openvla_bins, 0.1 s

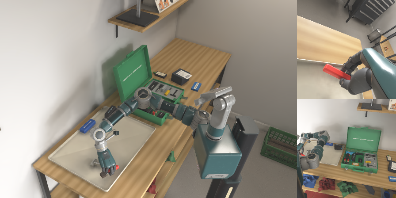R -209 387 1454, -8 78 62, 56 55 -62, 11, tips 14 32 124, 23 57 126, 6 59 125, -10 42 57, -22 41 52. Base. Camera 1284, 7 -78 -62

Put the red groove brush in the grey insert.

135 113 141 128 142 139 0 128 128 128 128 128 128 128 128 128 127 129 127 128 129 127 128 128 128
